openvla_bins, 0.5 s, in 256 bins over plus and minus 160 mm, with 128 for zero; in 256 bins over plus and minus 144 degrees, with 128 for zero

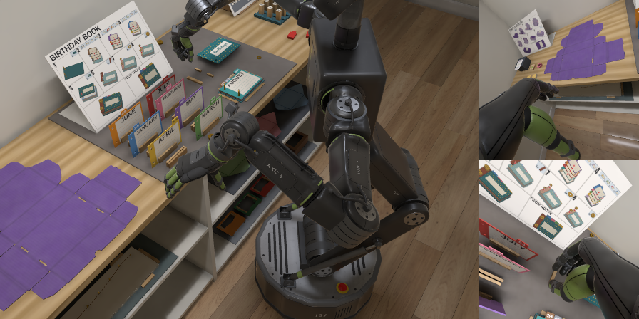R -185 -358 1740, 17 73 67, -78 -31 54, 15, tips 15 32 124, 21 62 125, 4 62 125, -12 62 122, -28 64 109. L -101 63 1169, 2 68 73, 100 0 -2, 96, tips 15 12 123, 21 -106 124, 4 -106 125, -13 -107 122, -28 -104 102. Base. Camera 1990, -2 -69 -73

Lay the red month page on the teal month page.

80 160 123 134 119 134 41 128 128 128 128 128 128 128 128 128 128 128 128 128 128 128 128 129 128 128 128 128 255 128 128 128 128 128 128 128 128 128 128 128 128 128 128 128 128 128 128
